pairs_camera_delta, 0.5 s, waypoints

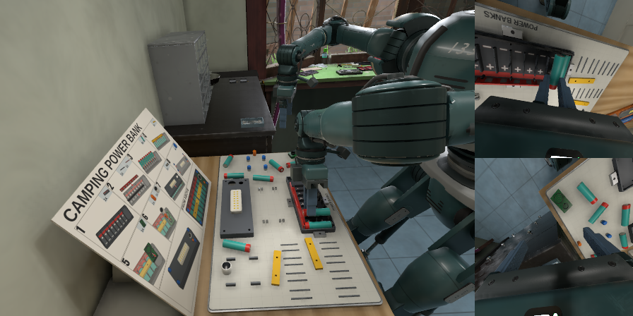R 172 -143 916, 6 85 52, -32 51 -80, 110. L 178 124 637, 5 96 26, 0 26 -96, 17. Base. Camera 499, -5 -85 -52

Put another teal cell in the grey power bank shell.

R: position x=+0 y=+0 z=+0 | L: position x=+1 y=+15 z=+10 grip=+15
